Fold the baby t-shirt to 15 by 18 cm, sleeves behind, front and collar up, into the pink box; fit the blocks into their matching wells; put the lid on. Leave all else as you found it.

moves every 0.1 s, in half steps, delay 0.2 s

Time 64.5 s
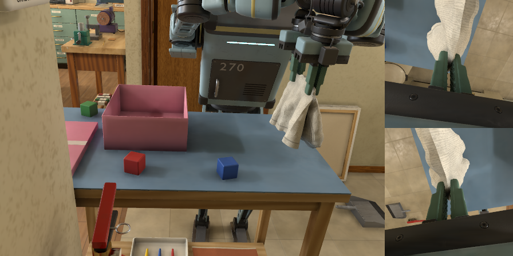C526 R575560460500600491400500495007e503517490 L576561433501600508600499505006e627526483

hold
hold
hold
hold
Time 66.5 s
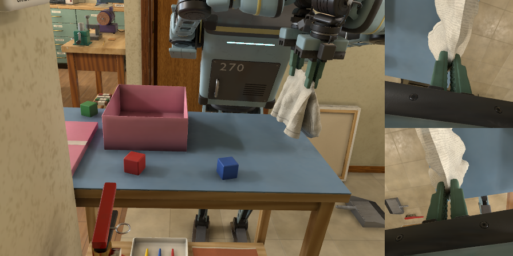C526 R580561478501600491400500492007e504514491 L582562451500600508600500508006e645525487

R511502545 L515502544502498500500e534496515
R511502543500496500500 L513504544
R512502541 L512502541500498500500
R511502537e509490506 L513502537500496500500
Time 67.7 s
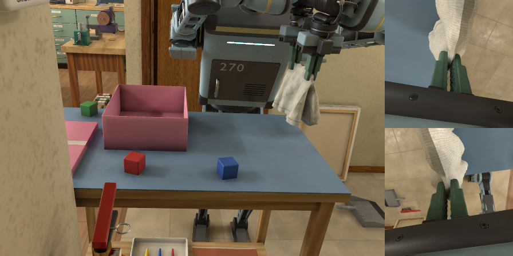C526 R586562499501600491401500488007e510510494 L589563473499600508599500512006e661525494

hold
hold
B500498500
B501494499
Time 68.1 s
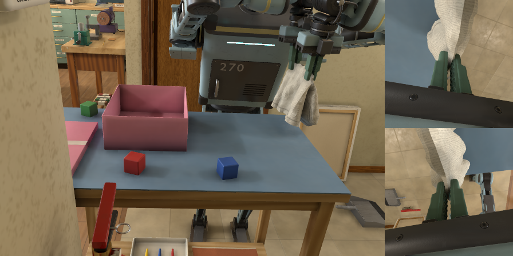C526 R586562499502600491401501488007e509511494 L589563473499600509599500512006e661525494

B502488498
B502483497
B502479496
B503476495
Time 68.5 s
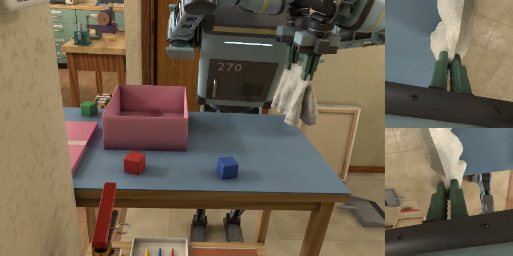C526 R583562499501600491401500488007e506511494 L586563473499600509599500512006e658525493

B504472495
B504469495
B505467494
B505465494
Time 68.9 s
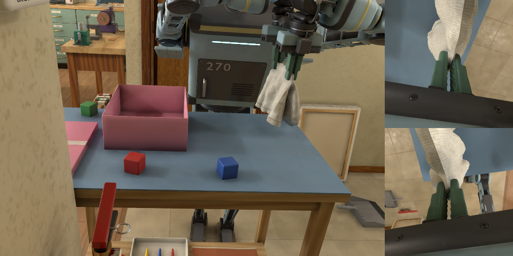C526 R570562498501600491401500489007e495511494 L573563471499600509599500511006e647525491

B505464494
B504463493
B504463493
B505464494
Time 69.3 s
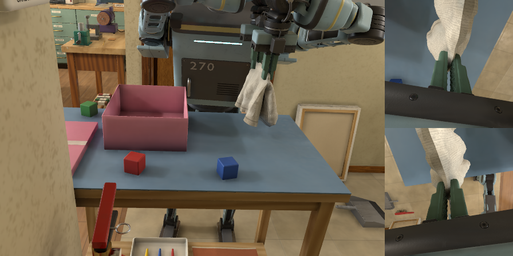C526 R553562496501600491400500491007e478511493 L555563469499600509600500509006e630525488

B505466494
B504469494
B504471495
B503474495
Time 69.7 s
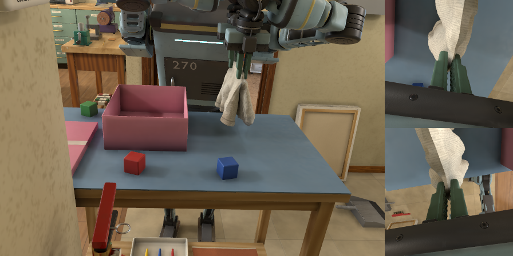C526 R535562494501600491400501493007e460511493 L537563468500600509600500507006e612525485

B503478496
B502482497
B502486498
B501491498
